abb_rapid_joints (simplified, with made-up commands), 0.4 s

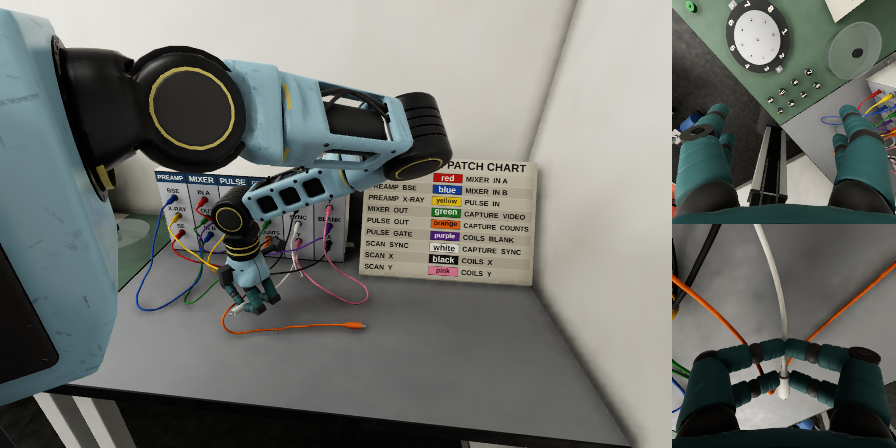R joints -17 83 -26 132 52 -66 -147, 273 -320 41, 1 -3 -100, -95 -32 0, 0, tips 19 -5 107, 19 6 107, -19 11 107, -19 -11 107. L joints 125 16 -124 69 -50 84 -32, 547 106 361, 0 0 -100, 29 -96 0, 112, tips 19 66 131, 19 -66 131, -19 -66 131, -19 66 131. Torso joints 768. Base. Camera -256 -198 520, 76 -44 -48, -49 -87 3
T_ROB_R: MoveAbsJ [-16.8,83.1,-25.8,132.3,51.6,-65.9,-146.9], v10, fine, tool0;
T_ROB_R: g_MoveTo 0.0;
T_ROB_R: Set_thumb [18.8,-4.6,107.1];
T_ROB_R: Set_index [18.6,6.4,107.1];
T_ROB_R: Set_middle [-18.6,10.9,106.8];
T_ROB_R: Set_ring [-18.6,-10.8,106.8];
T_ROB_L: MoveAbsJ [125.1,16.0,-124.1,69.2,-50.3,83.7,-32.4], v10, fine, tool0;
T_ROB_L: g_MoveTo 111.7;
T_ROB_L: Set_thumb [18.6,66.1,131.0];
T_ROB_L: Set_index [18.6,-66.1,131.0];
T_ROB_L: Set_middle [-18.6,-66.1,131.0];
T_ROB_L: Set_ring [-18.6,66.1,131.0];
Set_torso [767.9];
Set_base [0.0,0.0,0.0];

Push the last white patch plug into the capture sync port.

T_ROB_R: MoveAbsJ [-13.5,87.2,-18.7,136.3,62.4,-72.2,-104.3], v150, fine, tool0;
T_ROB_R: Set_thumb [19.0,4.8,99.3];
T_ROB_R: Set_index [18.6,-8.6,93.5];
T_ROB_R: Set_middle [-18.6,-3.6,95.5];
T_ROB_R: Set_ring [-18.6,4.2,94.4];
